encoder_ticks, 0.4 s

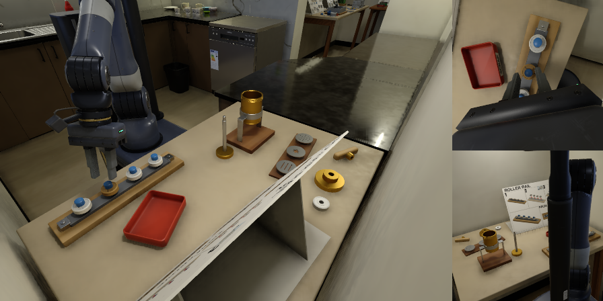R joints 41 5 109 -7 48 -159, 324 -253 94, 17 -27 -95, -85 -53 0, 33. Torso joints 380. Base. Camera 816 -394 482, -50 61 -61, 78 63 -1
2511,2105,3288,1970,2597,238,33,380,0,0,2048

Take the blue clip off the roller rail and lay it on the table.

2510,2134,3317,1962,2540,251,29,380,0,0,2048
